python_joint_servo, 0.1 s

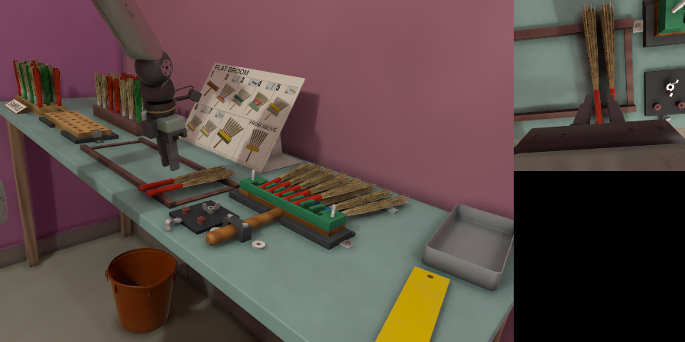R joints -31 30 13 113 -15 28 17, 424 333 72, 14 11 -98, 61 -79 0, 25. Torso joints 534. Camera 513 -521 373, 13 93 -34, 99 -11 8
arm.servo_j([-0.533, 0.529, 0.228, 1.973, -0.269, 0.489, 0.292])
arm.gripper.move(0.025)
torso.move(0.534)

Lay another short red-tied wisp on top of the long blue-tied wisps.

arm.servo_j([-0.546, 0.529, 0.226, 1.985, -0.270, 0.477, 0.305])
